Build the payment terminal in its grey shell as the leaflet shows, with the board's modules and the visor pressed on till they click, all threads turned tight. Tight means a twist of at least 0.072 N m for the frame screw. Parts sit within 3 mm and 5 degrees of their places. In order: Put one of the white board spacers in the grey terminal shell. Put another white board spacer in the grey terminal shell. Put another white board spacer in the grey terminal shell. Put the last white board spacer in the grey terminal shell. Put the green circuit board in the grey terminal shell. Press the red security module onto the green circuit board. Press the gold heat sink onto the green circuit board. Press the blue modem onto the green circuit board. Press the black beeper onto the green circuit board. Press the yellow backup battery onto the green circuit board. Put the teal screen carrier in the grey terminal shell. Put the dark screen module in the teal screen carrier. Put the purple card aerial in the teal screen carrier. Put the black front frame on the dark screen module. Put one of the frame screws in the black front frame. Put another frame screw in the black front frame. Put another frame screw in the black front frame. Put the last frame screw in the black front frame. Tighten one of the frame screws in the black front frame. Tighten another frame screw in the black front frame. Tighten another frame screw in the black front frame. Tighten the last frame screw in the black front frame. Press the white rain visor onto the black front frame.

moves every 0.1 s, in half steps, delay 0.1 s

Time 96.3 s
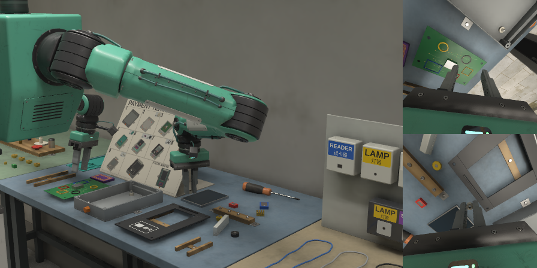C513 R488644653500600500405500468013e525566569 L400636692485599492461487409047e336573749

R382498485500518500500e485536539 L476518556509556475500
R379498485500518500500e480544546 L485526531507532487500
R380496487500518500500 L494524511504514496500
R379498485501518501500 L499516501501504499500
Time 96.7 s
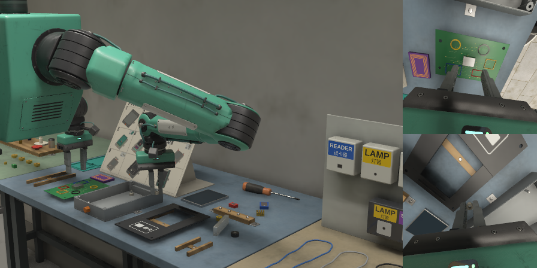C513 R463643650501600500402501480013e522573577 L395641702499600500431500428047e319565750

R383498484501518501500
R383498484499518501500
R397508487499516501500
R422526491500512500500
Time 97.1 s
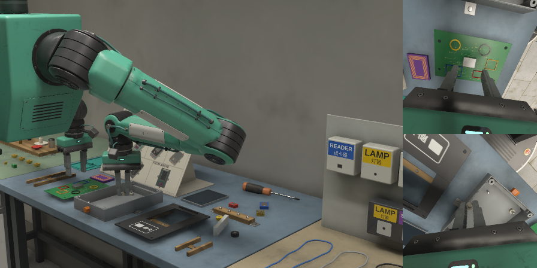C513 R438643647500600500400500493013e514585589 L395642702500600500430500428047e319566750

R453540494
R480546497500504500500
R497536497
R502520496
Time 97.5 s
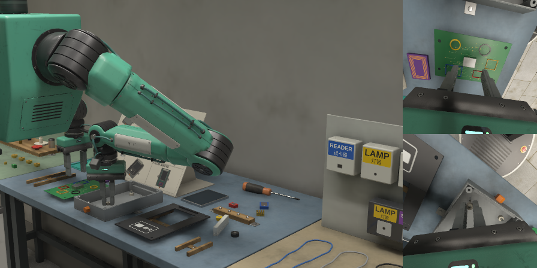C513 R430651646500600499400500498013e506594594 L395642702500600500430500428047e319566750

R500504497
hold
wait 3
R503498497 L502498496
R504500496
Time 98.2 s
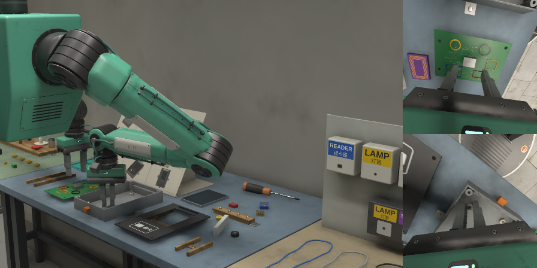C513 R430652646500600500400500498013e506595593 L395642702500600500430500428047e319566750

R502500496 L502498496
hold
hold
hold
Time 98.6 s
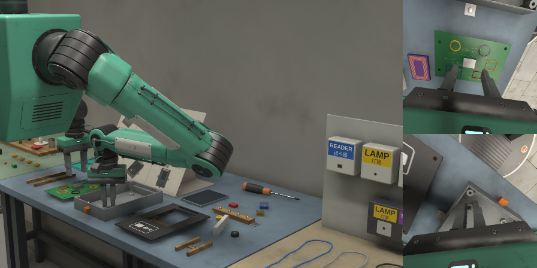C513 R430653646500600500400500498013e506595592 L396642702500600500430500428047e319566750

L501500499
L503504500
L501506499
L500508497
L500510497
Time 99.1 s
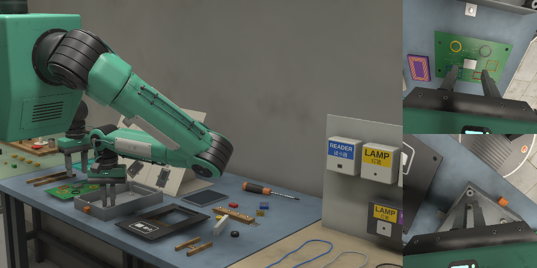C513 R430653646500600500400500498013e506595592 L396643702500600500430500428047e320566750

L500510497
L500510497
L500508497
L499508499
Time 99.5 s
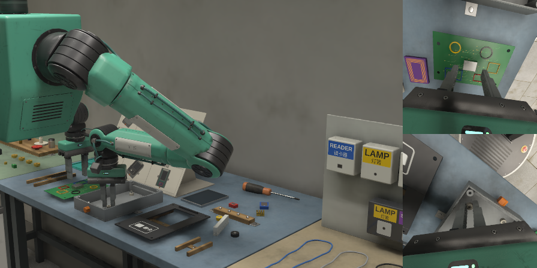C513 R430653646500600500400500498013e506595592 L396645702500600500430500428047e320568749

L499510499
R497500497 L499510499
R493504498 L500508497
R496506498500498500500 L500508497
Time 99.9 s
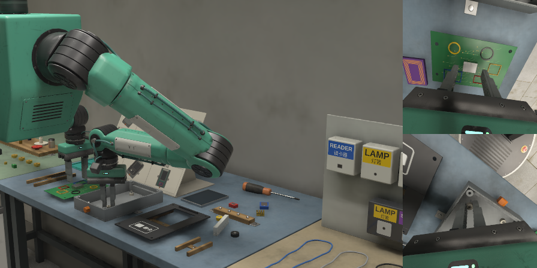C513 R430653646500600500400500498013e506595592 L396648702500600500430500428047e320568749

R499508499 L500510497
R499508499 L500510497
R499508499 L500510497
R500508497 L499510499
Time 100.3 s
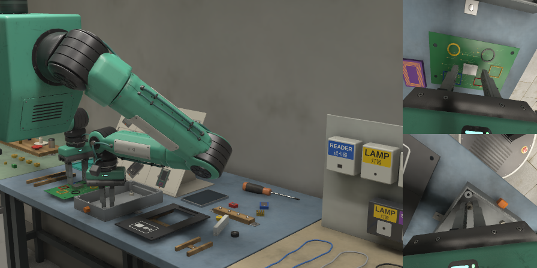C513 R429655646500600499400500497013e505595593 L396650702500600500430500428047e320570748

R500510497 L499510499
R499510499 L499508499
R499508499 L500508497
R500508497 L500510497
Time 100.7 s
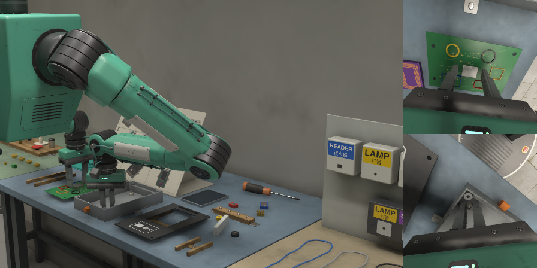C513 R429657646500600499400500497013e505596592 L396652702500600500430500428047e320571748

R500508497 L500510497
R500506497
hold
R500498497
hold
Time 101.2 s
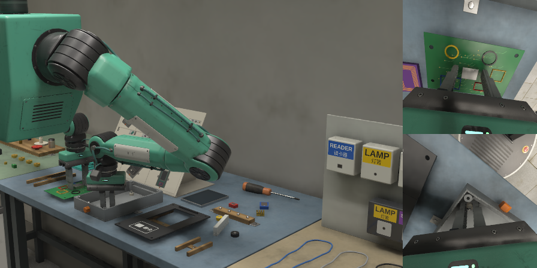C513 R429658646500600500400500497013e504596592 L396654702500600500430500428047e321571748

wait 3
R499500499
R499500499500500500510 L499498499500500500460
R499498499501500501507 L499498499500500500460
L500498497500500500465
L500498497
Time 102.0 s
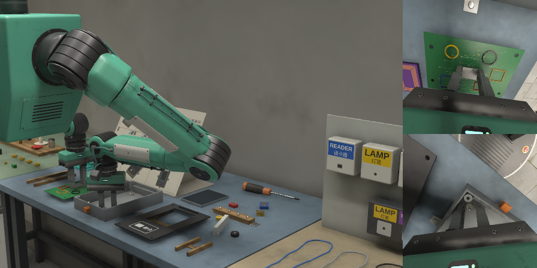C513 R429658646500600500400500497020e504596592 L396654702500600500430500428031e320571748

R500488497 L500486497
R500464497 L500464497
R508436500501498499500 L509444492
R525414504501494499500 L523434481
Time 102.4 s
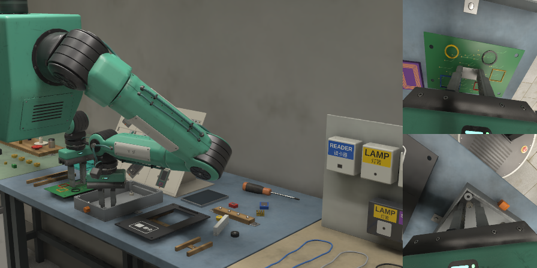C513 R429655646499600500400499497020e505596592 L396651702500600500430500428031e320570748

R552416506499490499514 L544442462
R583440512499482499500 L568466444
R604472517500476500500 L584492432
R615492520500474500500 L591504425e628544481
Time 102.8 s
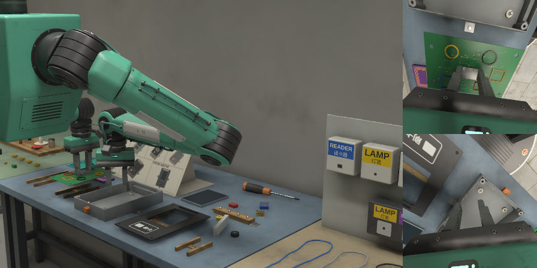C513 R440639648500600500401500489034e513585591 L405640695500600500430500428031e331572749

R618500520500474500500 L589506425e625540473
R615502520500474500500 L587506426e620536464
R615502520500476500500 L581506432
R615502523500474500500 L571506441
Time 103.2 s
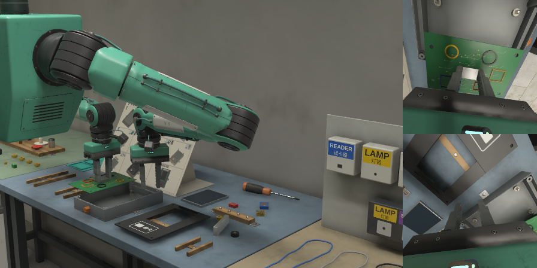C513 R464639653500600500404500471034e522573580 L424642680499600500430499428031e358581744

R617504525500474500500 L551508455
R617502525500474500500 L529514473
R617502522501474499500 L512516489
R614502522500474497500
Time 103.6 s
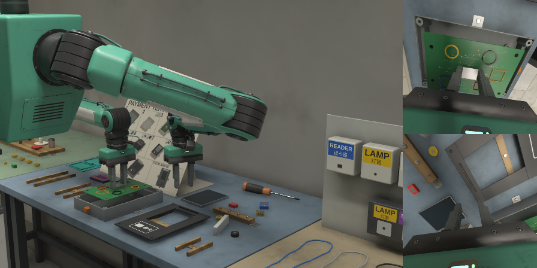C513 R490640658499600500411499454034e525566574 L436644670499600500430499428031e372585737

R614502522499474499500e507476507
R614502525500472500500 L496498498
R604506523501476499500
R579518516501482499500
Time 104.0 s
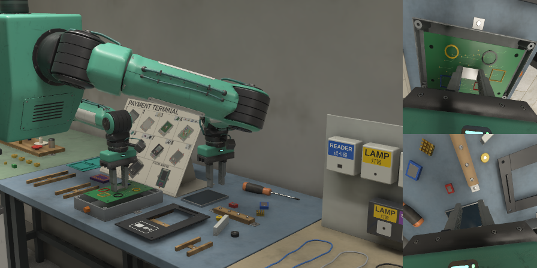C513 R514641663499600500422499438034e526561574 L436645670500600500430500428031e372586736

R551526510501488499500
R524536505 L497498500
R504532502499498499500
R496518498
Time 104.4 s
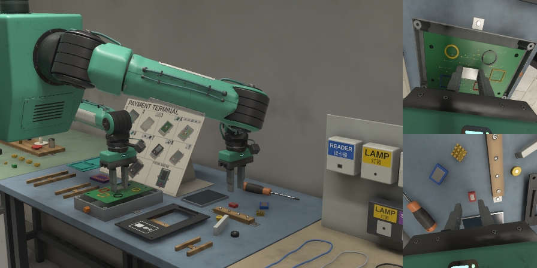C513 R527647666499600501428500431034e526562577 L436645670499600500430499428031e372586736

hold
R499498499
hold
hold
hold
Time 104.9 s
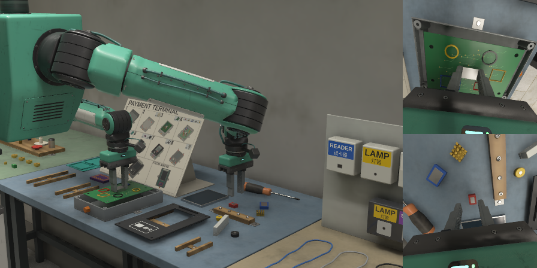C513 R527649666500600500428500430034e525563578 L436645670499600500430499428031e372586736

R496496501 L496498501
R494496503
hold
R497498500
hold
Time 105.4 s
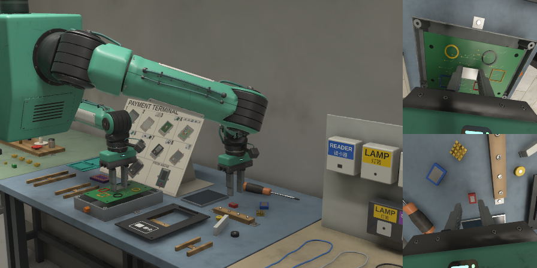C513 R527649666500600500428500430034e525563578 L436645670499600500430499428031e372586737

R497500497
R493518496 L499502499
R489538494500502500500 L499506499
R490544495 L499512499
R493536498 L499516499
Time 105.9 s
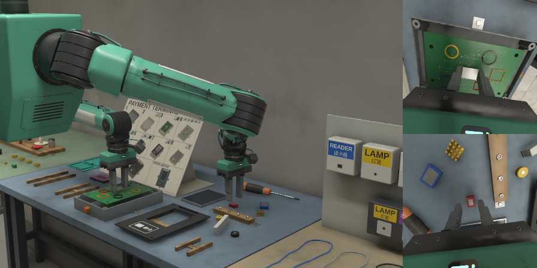C513 R526655665500600500428500431034e525565578 L436646670499600500430499428031e372586736

R496520501 L499516499501500499500
L497514500
L497512500
L497512500
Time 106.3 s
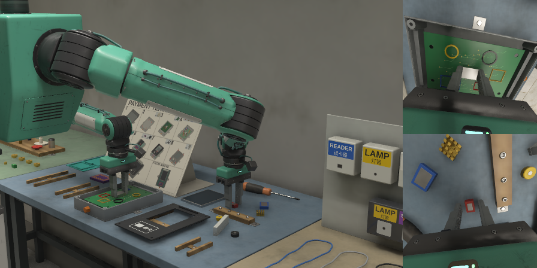C513 R525659665500600500428500431034e524568579 L436650670500600500430500428031e371587735

L497514500
L497514500
L497510500
L499506499
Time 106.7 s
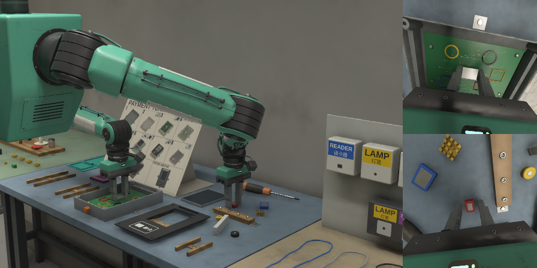C513 R525659665500600500428500431034e524568579 L436653670500600500430500428031e371589735

hold
hold
hold
R499498499500500500466 L499500501500500500510
L499500501500500500507
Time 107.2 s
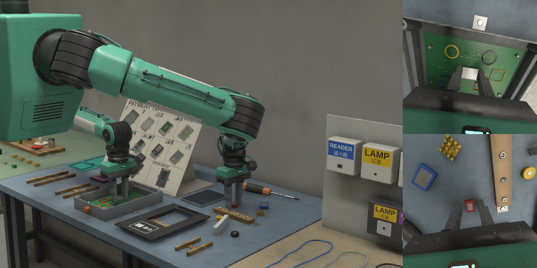C513 R525659665500600500428500431034e524568579 L436654670500600500430500428031e371589734

hold
hold
R497486500 L497486500
R494460500 L496460501
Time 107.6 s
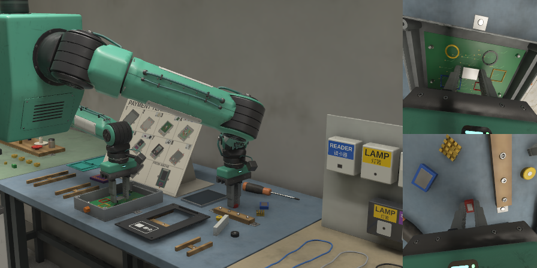C513 R526659665500600500427500431017e524568579 L436654670500600500430500428038e371589734

R483436499501494499500 L488442514
R459426500501484499500 L472442537
R428438502500470500500 L454458565500500500485
R399462507499456501500 L439478590e412454550
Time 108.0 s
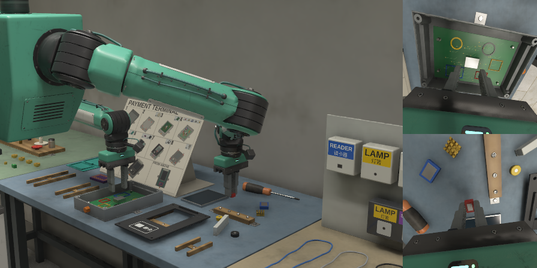C513 R522648665500600501431501427017e526563576 L434644674500600500430500428038e368585739

R381486508497448500500 L432492603e394452548
R375494508499444499500 L432498605e388452539
R377496503500444500500 L430498604
R374496503500444500500e491506552 L429496605
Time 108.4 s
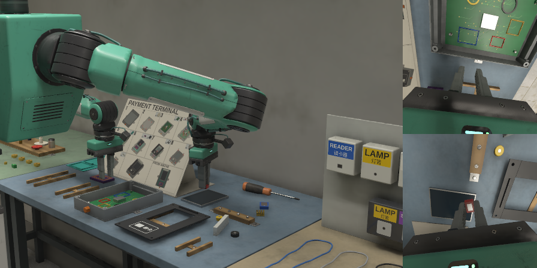C513 R499643667500600500461500408017e525563581 L421642694500600500430500428023e347575748

R374496503500444500500 L430496604
R377496506500446500500 L432498603
R375498505499444501500 L432498606
R375496505499444501500 L433498607
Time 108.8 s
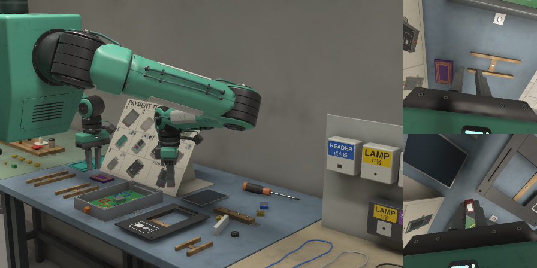C513 R473642668501600500501500400017e523564592 L407641716500600500430500428023e323565751

R375496505500444500500 L440496609
R377496503500446500500 L450496610
R378498502500446500500 L460496615e462466495
R380496504500446500500 L470498619
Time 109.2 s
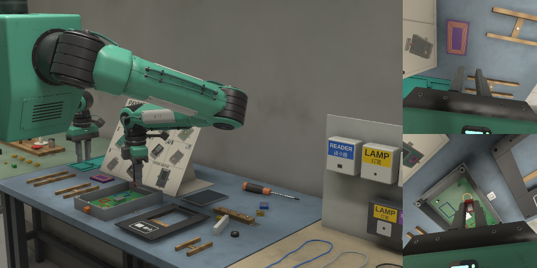C513 R447642669500600500541500409017e516568609 L394641740500600500430500428023e306556749

R392506502500450500500 L481496623
R422524502500464500500 L492496620
R450540500499478501500 L499494616
R479544498501490501500 L501496598
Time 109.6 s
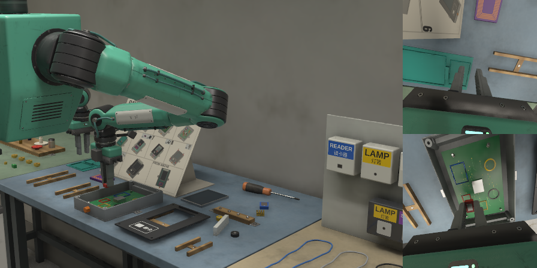C513 R425644670501600500569499428017e505571626 L389641766500600500430500428023e303552749

R496536496 L501504571501500501500
R502518496 L500516538
R500504497 L501522513
hold
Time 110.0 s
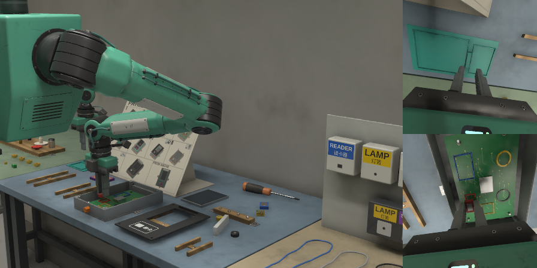C513 R422651670500600500573500431017e502575627 L389642782500600500430500428023e308554750

hold
hold
hold
hold
hold
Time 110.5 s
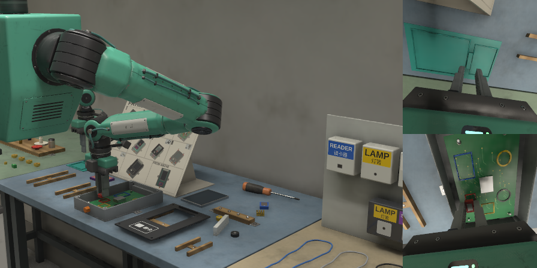C513 R422651670500600501573500431017e502575627 L389644782500600500430500428023e308554750

R503498497 L502496496
hold
hold
hold
R503504497
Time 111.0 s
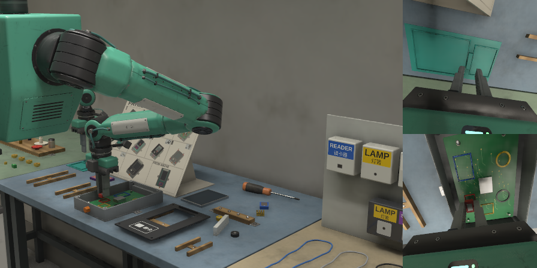C513 R422651670500600501572500431017e502575626 L389644782500600500430500428023e308554750

R506510497500502500500
R506510497
R503508497
R501506499
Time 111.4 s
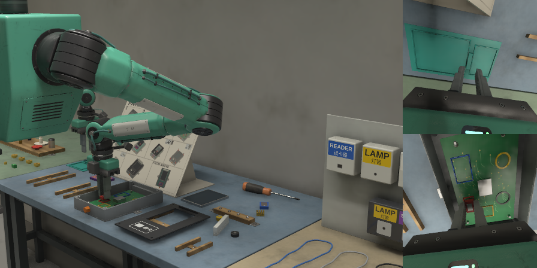C513 R423653670500600500572500430017e502576626 L389644782500600500430500428023e308554750

R503508500
R500510500
R500512497
R500520497
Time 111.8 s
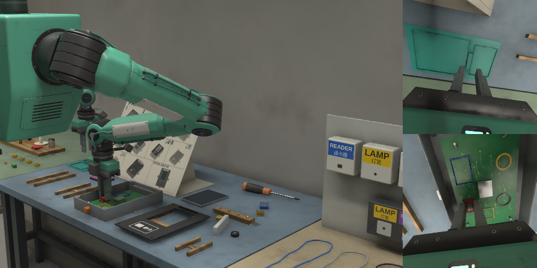C513 R424654670500600501572500430017e502576625 L389644782500600500430500428023e308554750

R500528497
hold
R500526497
R500520497
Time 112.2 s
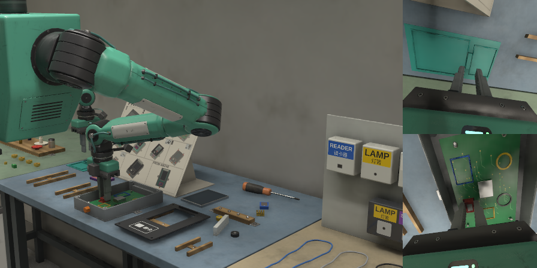C513 R423654670501600501572500430017e502576626 L389644782500600501430500428023e309554750

R500512497 L501498499
R500508497
R500504497
hold
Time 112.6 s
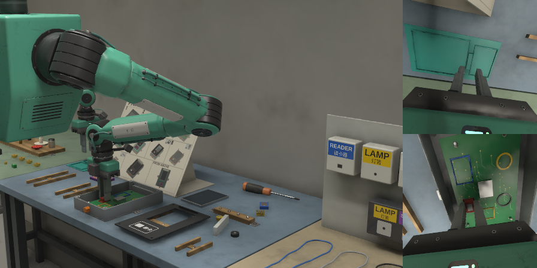C513 R423654670500600501572500430017e502576626 L389644782500600500430500428023e309555750

hold
R500492497
R499484496
R500484497
hold
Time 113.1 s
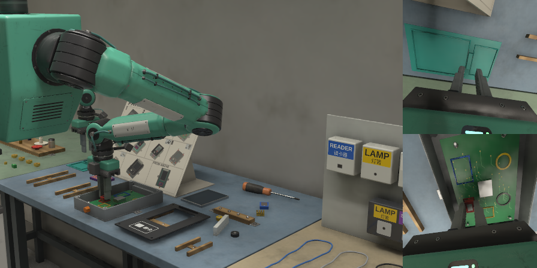C513 R423653670500600500572500431017e502575626 L389644782500600500430500428023e308554750

hold
hold
R497498497
R496500496
R496502496
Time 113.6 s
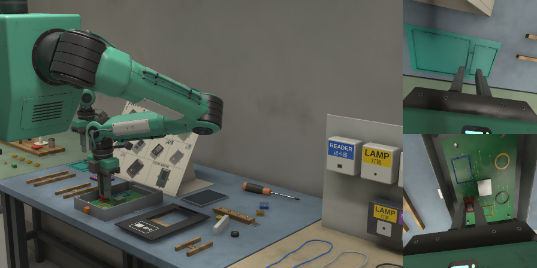C513 R423652670500600500572500430017e502575626 L389644782500600500430500428023e308554750

R499504496
R501504499
R503504500
R503504500
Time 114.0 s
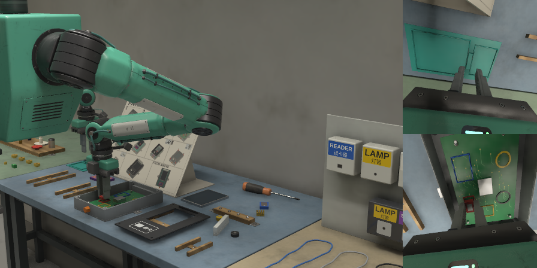C513 R423653670500600500572500431017e502576626 L389644782500600500430500428023e308554750

R501504499
R501504499
R501504499
R501506499
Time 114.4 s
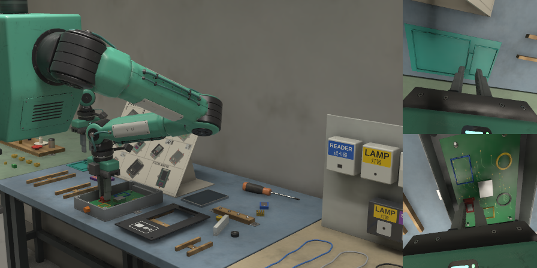C513 R423654670500600500572500430017e502576626 L389644782500600500430500428023e308554750

R500510497
R499520496
R499532496
R499534496
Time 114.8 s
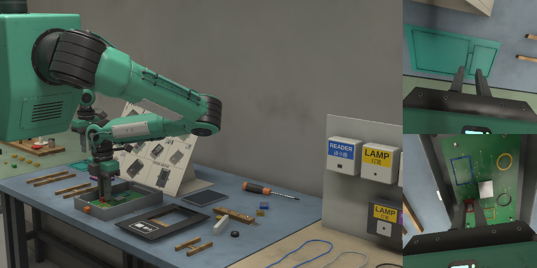C513 R424654670501600501572500430017e502576626 L389644782500600501430500428023e309554750

R499530496
R499520496
R499510496
R499504496
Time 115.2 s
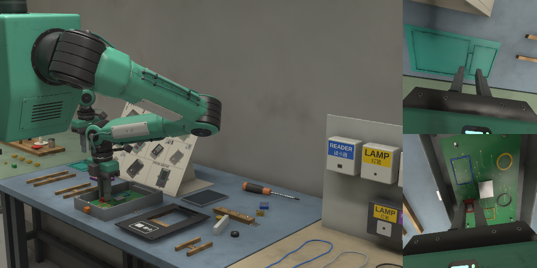C513 R423655670501600501572500430017e502576626 L389644782500600500430500428023e309555750

R499500496
hold
hold
hold
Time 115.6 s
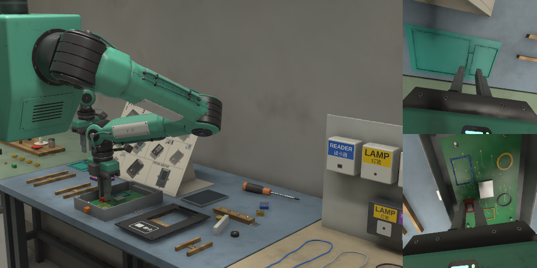C513 R423655670500600500572500430017e502576626 L389644782500600500430500428023e308554750

hold
R502482496
R509466495
R530472497
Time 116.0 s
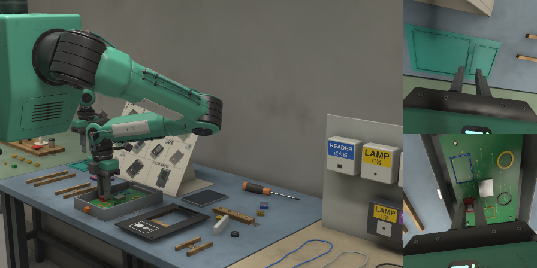C513 R423652670500600501572500431017e502576626 L389644782500600500430500428023e308554750

R548488496
R555498495
R548500496
R527498497
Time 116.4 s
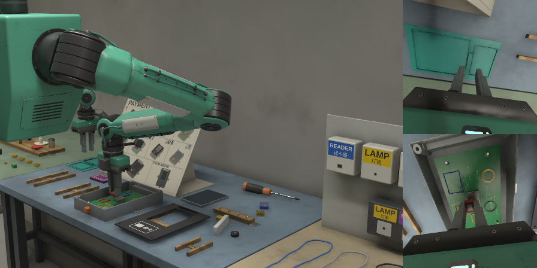C513 R433650669500600500572500430017e508571621 L389644782500600500430500428023e308554750

hold
R500498497
hold
R500500497
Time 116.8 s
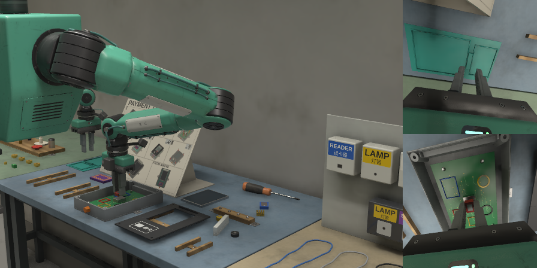C513 R435650669500600500572500430017e510570619 L389644782500600500430500428023e308554750

R500502497
R500504497
R500506497
R499508499
